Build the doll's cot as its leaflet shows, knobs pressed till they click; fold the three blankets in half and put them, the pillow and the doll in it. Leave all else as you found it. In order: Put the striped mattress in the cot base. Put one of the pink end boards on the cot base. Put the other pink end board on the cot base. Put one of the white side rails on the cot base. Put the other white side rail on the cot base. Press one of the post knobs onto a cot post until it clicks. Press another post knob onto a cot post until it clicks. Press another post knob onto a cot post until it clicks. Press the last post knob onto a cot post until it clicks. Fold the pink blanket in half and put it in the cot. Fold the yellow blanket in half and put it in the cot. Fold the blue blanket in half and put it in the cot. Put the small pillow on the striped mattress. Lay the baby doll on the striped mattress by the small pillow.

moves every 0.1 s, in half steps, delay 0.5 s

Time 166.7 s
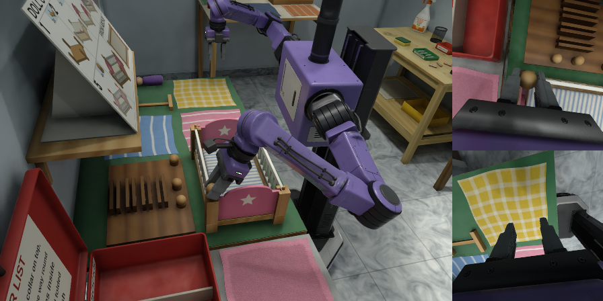C540 R499665598500600500598500520043e559641647 L498665399454588491481500598028e596653382

L501504502
L500504500
hold
L500504500
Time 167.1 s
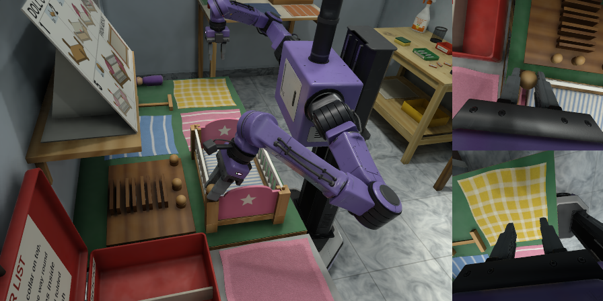C540 R499665598500600500598500520043e559641647 L498666399454588491481500598028e596653382

hold
L501504502
hold
L500504500
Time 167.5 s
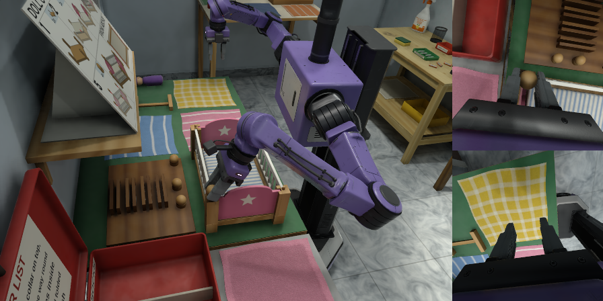C540 R499665598500600500598500520043e559641647 L498666399454588491481500598028e596654382

hold
L500506500
hold
L500500500
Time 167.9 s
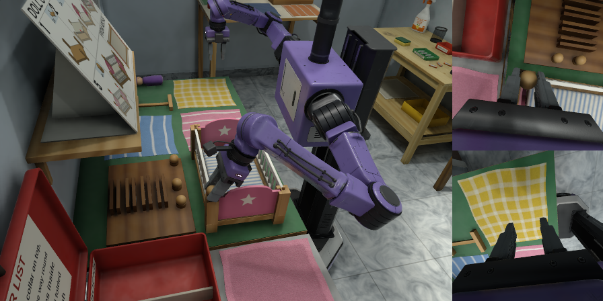C540 R499665598500600500598500520043e559641647 L498667399454588491481500598028e597654382

hold
hold
hold
hold
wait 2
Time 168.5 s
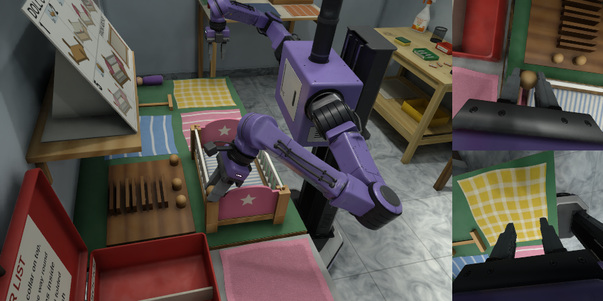C540 R499665598500600500598500520043e559641647 L498667399454588491481500598028e597654382

L500502500
L500504500
hold
L500506500
L500508500
L500510500
hold
L500512500
L500514500
hold
L501514502
L501516502
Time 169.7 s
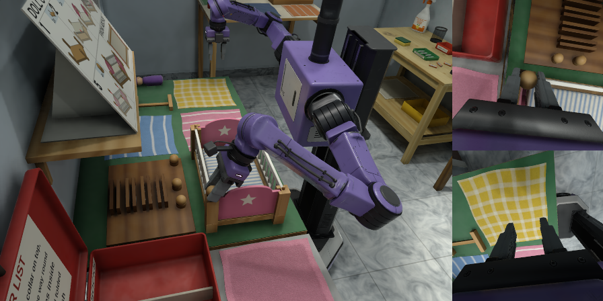C540 R499665598500600500598500520043e559641647 L498667399453588490481500598028e597654382

L501518502
hold
L501520502
L501522502
L501524502
L501524502502500495500
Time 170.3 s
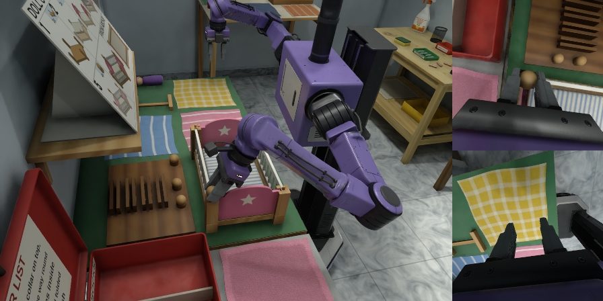C540 R499665599500600500598500520043e559641647 L498667399452587490480501598028e597655383

hold
hold
hold
hold
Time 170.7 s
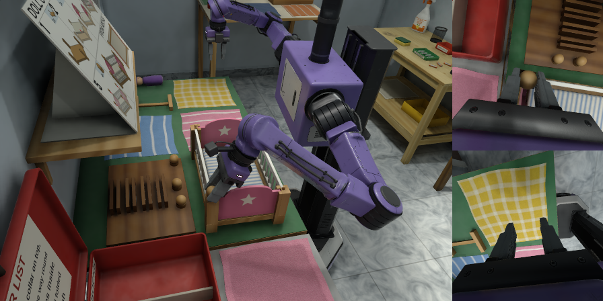C540 R499665599500600500598500520043e559641647 L498667399452587490480501598028e597655383

L499516503
L499514503
L499510503
L499508503
L498504501
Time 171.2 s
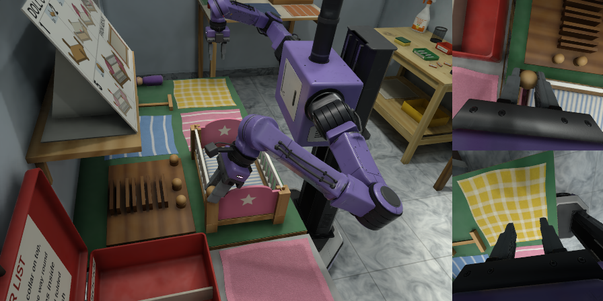C540 R499665599500600500598500520043e559641647 L498668399453587490480501598028e597655383

L498502501
L498498501
L498496501
hold
hold
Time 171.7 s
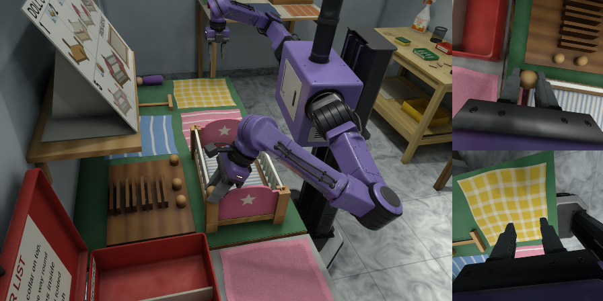C540 R499665598500600500598500520043e559641647 L498668399453588490480501598028e597655382

hold
hold
hold
hold
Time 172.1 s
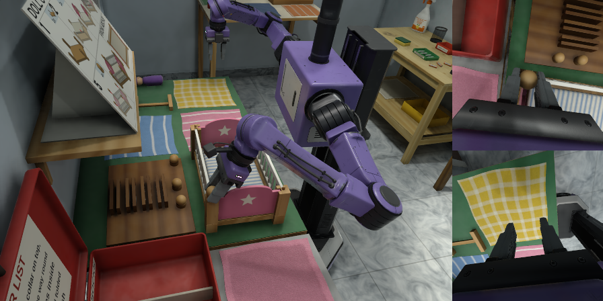C540 R499665598500600500598500520043e559641647 L498668399454588490480500598028e597654382

hold
L500500500
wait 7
L500500500500500500518
hold
hold
hold
hold
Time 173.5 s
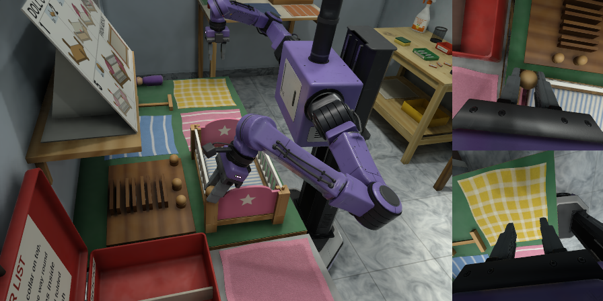C540 R499665598500600500598500520043e559641647 L498668399454588491480500598028e596654382

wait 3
L498492501
L496482502
L493472499
L489468500
L483464507501500497500
L477466518501500493500
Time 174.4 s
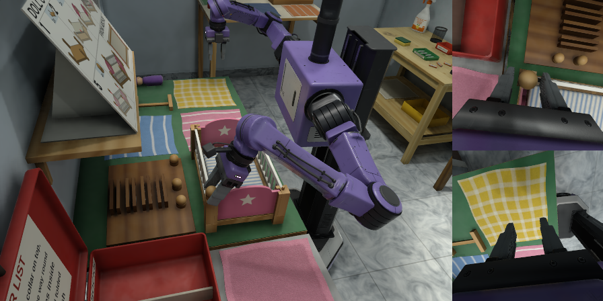C540 R499665598500600500598500520043e559641647 L498667399454588491480500598046e596654382

L472472536502500488500
L466482553504500483500
L461492571505500476500
L458502585505500472500
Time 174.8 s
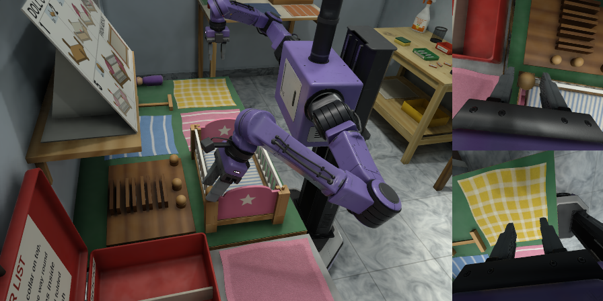C540 R499665598500600500598500520043e559641647 L496662400455589491480500598046e594650381

L456508597506498469500
L455512604508500468500
L454514606510500467500
L454516606508500468500
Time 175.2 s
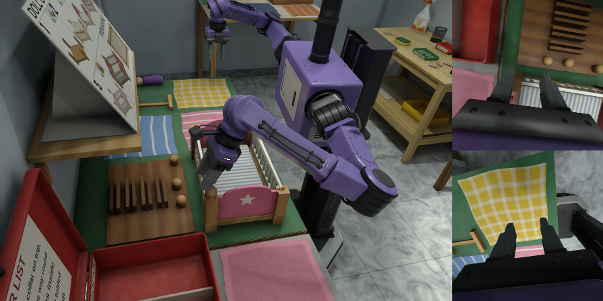C540 R499665598500600500598500520043e559641647 L490659409465593492480501598046e585635381

L454520606507500471500
L454524606507500475500
L455530604505500481500
L456536601505500487500
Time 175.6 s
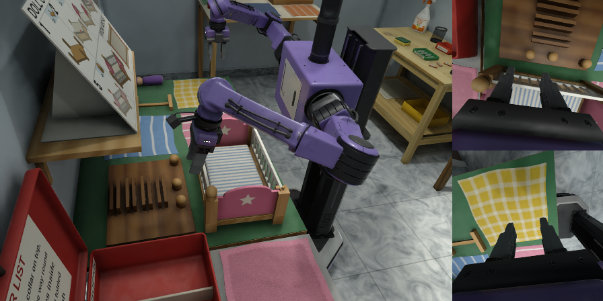C540 R499665598500600500598500520043e559641647 L484661423481598495480501598046e568617387

L457542599
L458548596
L462554585
L468558574
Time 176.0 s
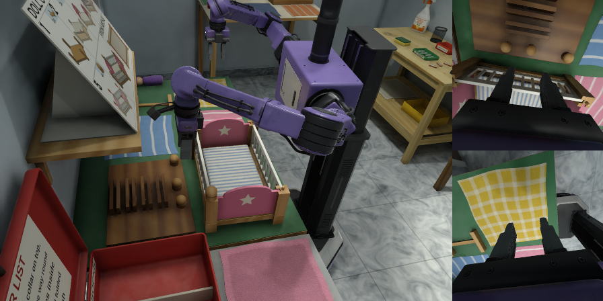C540 R499665598500600500598500520043e559641647 L476664441497600498480501598046e551610399

L477562558
L483562542
L491560525
L498554512
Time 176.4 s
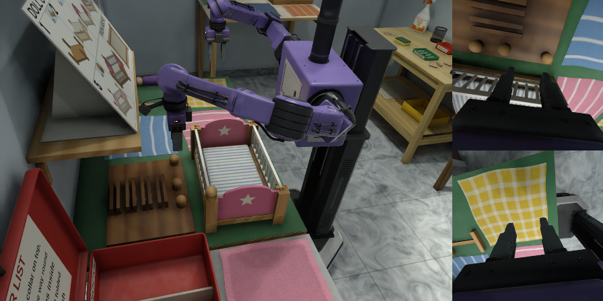C540 R499665598500600500598500520043e559641647 L469673458500600499480501598046e538611409

L502542504
L503532501
L502518499
L500510500
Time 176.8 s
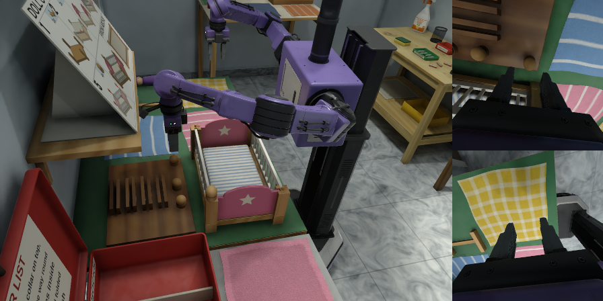C540 R499665598500600500598500520043e559641647 L466682465500600500480500598046e532615413

hold
hold
hold
L500504500
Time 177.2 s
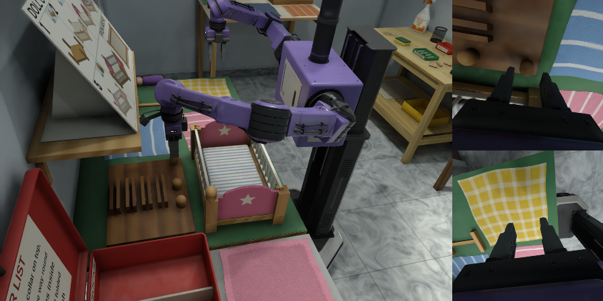C540 R499665598500600500598500520043e559641647 L467688466499600500480500598046e531618413

L500510500
L502520499
L502526499499502498500
L501530497
L500530500
L500530500
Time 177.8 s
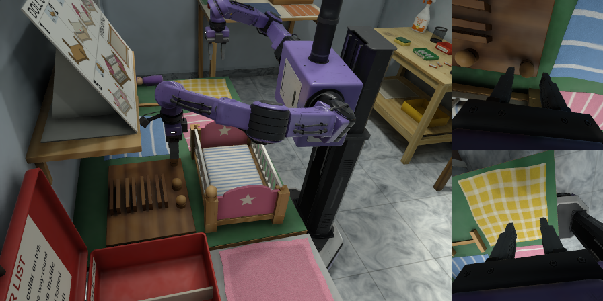C540 R499665598500600500598500520043e559641647 L466689466499600500480500598046e530618413

L500530500
L500526500
L500520500
L500512500
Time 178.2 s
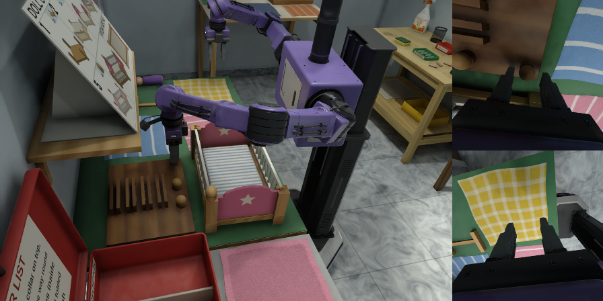C540 R499665598500600500598500520043e559641647 L467694465500600500481500598046e529620413

hold
hold
hold
L499500498500500500460
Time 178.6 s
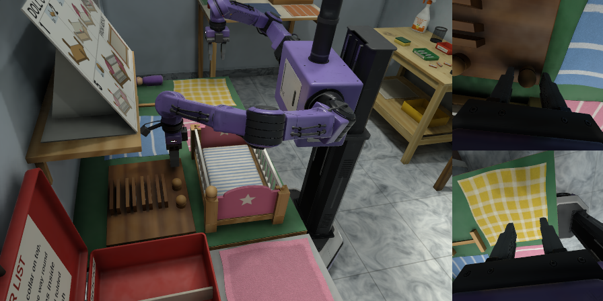C540 R499665598500600500598500520043e559641647 L467698466500600500481500598046e529622413

L499500498500500500460
L500500500500500500460
L502500499500500500490
L502500499500500500490
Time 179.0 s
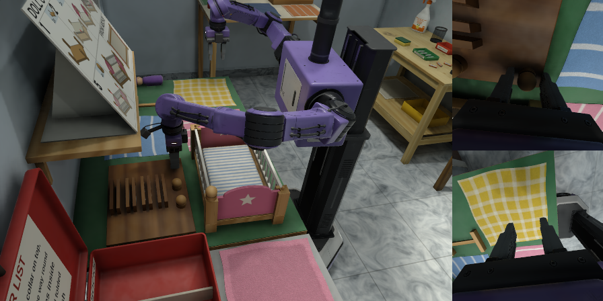C540 R499665598500600500598500520043e559641647 L467699466500600500481500598046e529623413

L500500500500500500490
L500500500
hold
hold
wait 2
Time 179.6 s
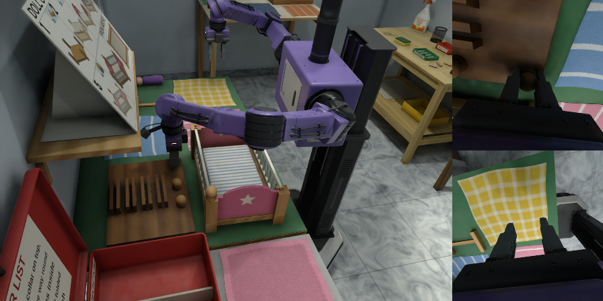C540 R499665598500600500598500520043e559641647 L467699465500600500481500598029e529623413

hold
L500488500
L502476499
L503456501
L504442500
L503434503
L504430500
L505430502
L505432502
L509434505
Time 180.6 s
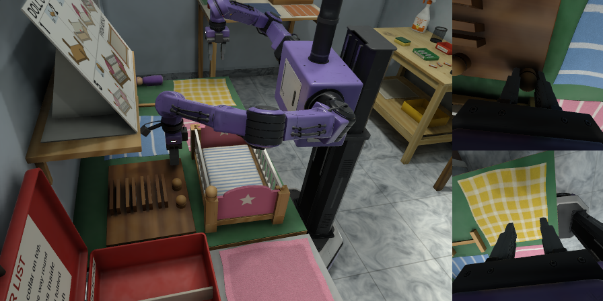C540 R499665598500600500598500520043e559641647 L467695465500600500481500598029e530620413

L512440508
L518444512
L520448516
L522450517
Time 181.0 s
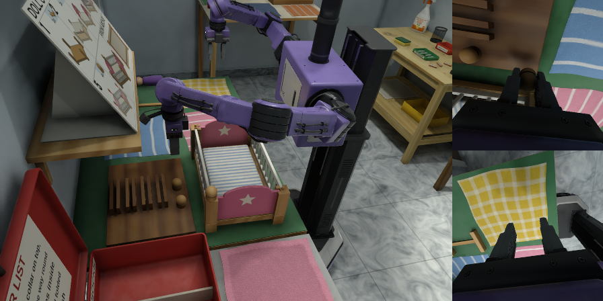C540 R499665598500600500598500520043e559641647 L468682466500600500481500598029e532615413

L522454517
L527460517
L527466519
L530476520
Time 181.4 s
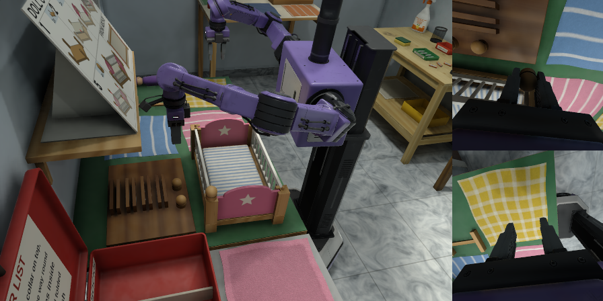C540 R499665598500600500598500520043e559641647 L470673467500600500481500598029e534610414

L531484522
L534492523
L534494523
L531498522502498499500
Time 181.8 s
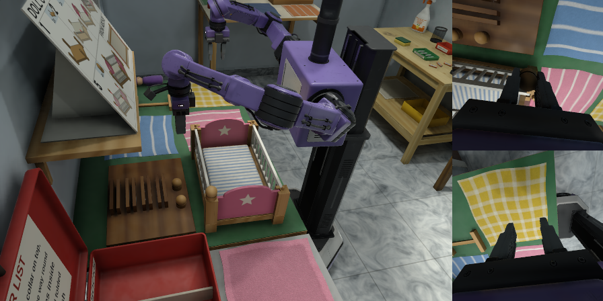C540 R499665598500600500598500520043e559641647 L474666470500600500481500598029e536607414

L527502519
L521508513
L515512509
L507514506
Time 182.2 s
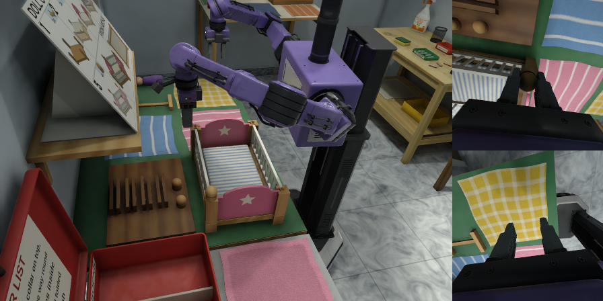C540 R499665598500600500598500520043e559641647 L480663474500600500481500598029e538605413

L503512503
L500508500
hold
hold
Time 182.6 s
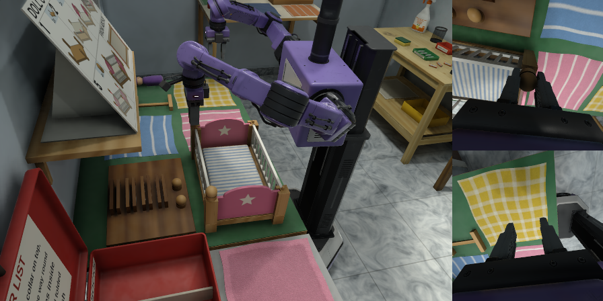C540 R499665598500600500598500520043e559641647 L483663476500600500480500598029e538606413

hold
hold
hold
L500502500498502501500
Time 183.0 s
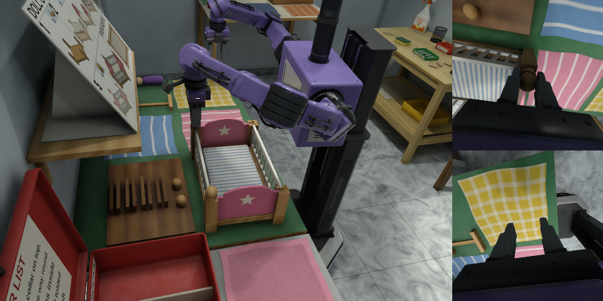C540 R499665598500600500598500520043e559641647 L484665477500600500480500598029e538606413

hold
L503504501
hold
L500504500
L500504500
L500504500
L500504500
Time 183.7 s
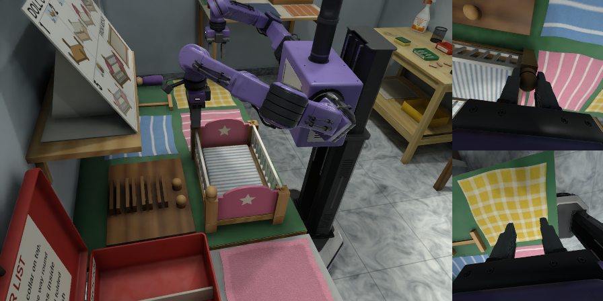C540 R499665598500600500598500520043e559641647 L484666477500600500481500598029e538606413

L500504500
L500504500
L500504500
L500504500
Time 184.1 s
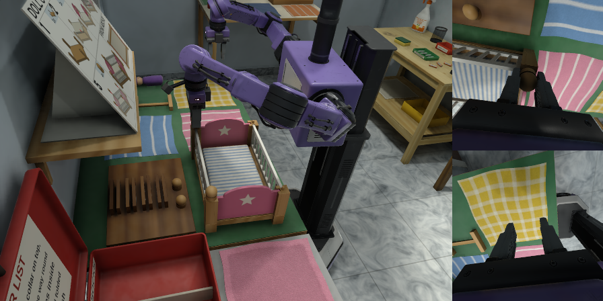C540 R499665598500600500598500520043e559641647 L484666477500600500481500598029e538606413

L500504500
L500504500
L500504500
hold
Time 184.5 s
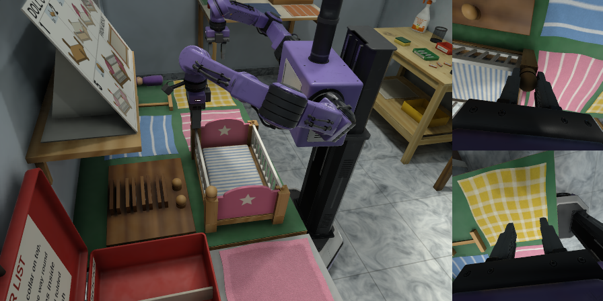C540 R499665598500600500598500520043e559641647 L484667477500600500481500598029e537607413

L500504500
hold
L502504499
L501504497
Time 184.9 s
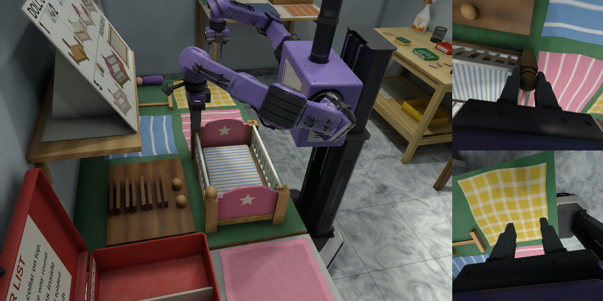C540 R499665598500600500598500520043e559641647 L484668477500600500481500598029e537607413

hold
L500500500
hold
hold
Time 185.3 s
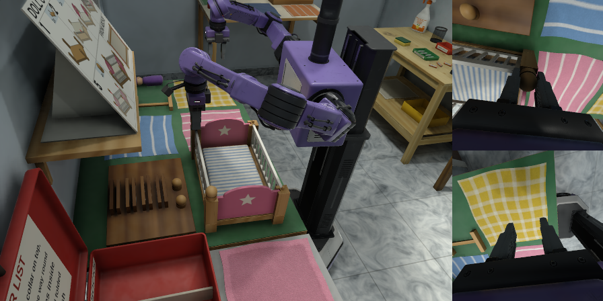C540 R499665598500600500598500520043e559641647 L484668477500600500481500598029e537607413

hold
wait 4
L500502500
L500504500
hold
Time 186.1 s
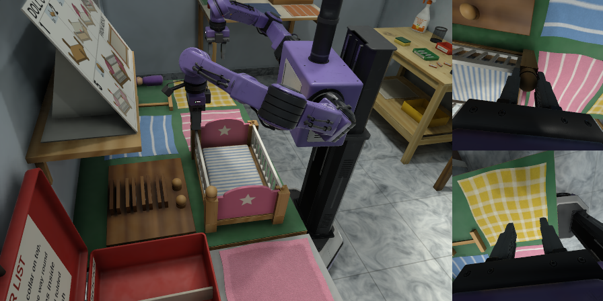C540 R499665598500600500598500520043e559641647 L484668477500600500481500598029e537607413

L499506498
L499508498
L499510498
hold
L499512498500500500500
L500514500
hold
L499516498
L499518498
hold
L499520498
L499522498
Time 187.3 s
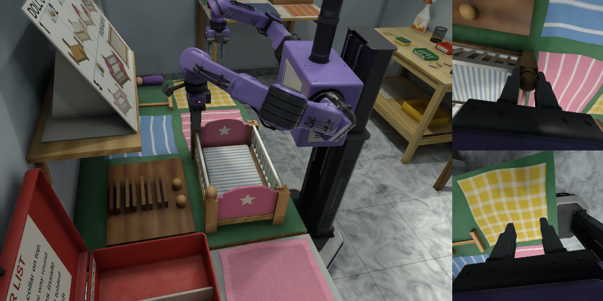C540 R499665598500600500598500520043e559641647 L484668477499600500481500598029e537607412

hold
L499522498
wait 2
L499520498
L499516498
L499512498
L499510498
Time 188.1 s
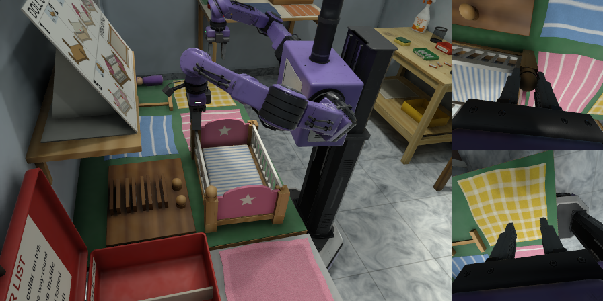C540 R499665598500600500598500520043e559641647 L484669477499600500481500598029e537607412

L499508498
L499504498
L499502498
L499498498
hold
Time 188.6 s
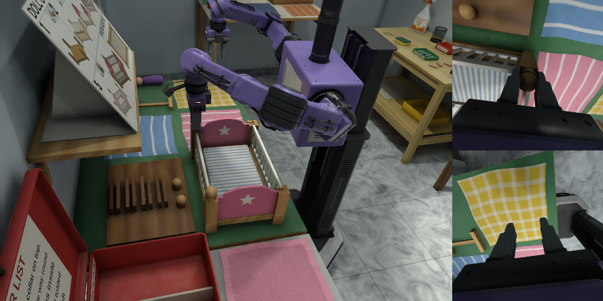C540 R499665598500600500598500520043e559641647 L484669477499600500481500598028e537607412

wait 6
L499498498500500500517
hold
hold
hold
hold
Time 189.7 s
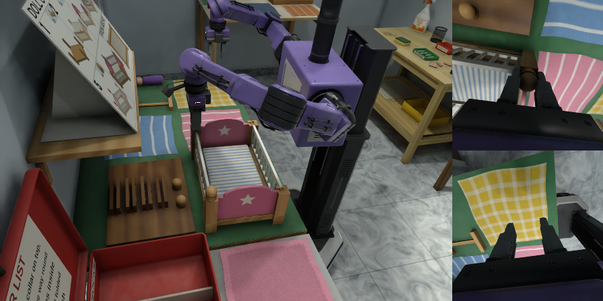C540 R499665598500600500598500520043e559641647 L484669477500600500481500598028e537607412

hold
hold
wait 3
R500496500 L500496500
R500484500e500484500 L500484500e500484500
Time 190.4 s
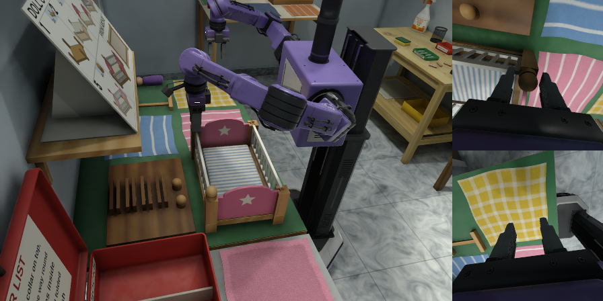C540 R499665598500600500598500520043e559641647 L484668477500600500481500598045e537607412

R500466500e500466500 L500468500e500466500
R500448500e500450500 L500448500e500450500
R502436499e497442499 L502436499e503442501
R502434499e497442499 L502434499e503442501
R502442499e497446499 L500442500e500444500
R500446500e500446500 L500446500e500446500
R500446500e500446500 L500448500e500446500
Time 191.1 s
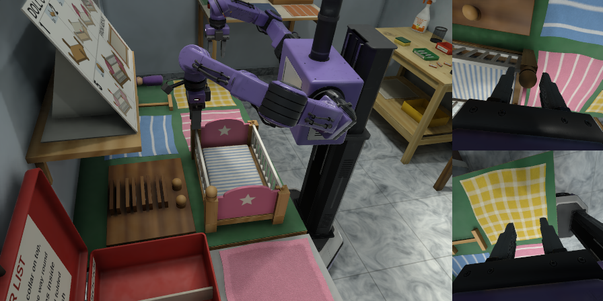C540 R499660598500600500598500520043e559636647 L484664477500600500481500598045e537603412

R500450500e500446500 L500450500e500448500
R500458500e503450501 L500460500e497452499
Re504466500 L500476500e497468499
hold
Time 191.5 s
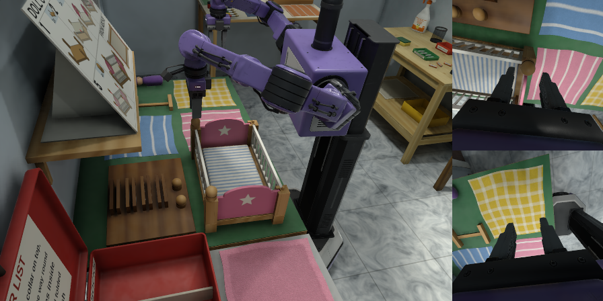C540 R499650598500600500598500520043e559627647 L484653477500600500481500598045e538593412

hold
L500498500
hold
hold
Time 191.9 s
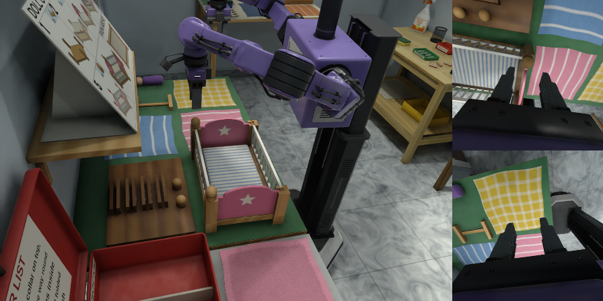C540 R499642598500600500598500520043e559619647 L484646477500600500481500598045e537585412

B496500505
B485500519
R502498499 B472499537
R507496497 B463498549
L511494495 B464498548
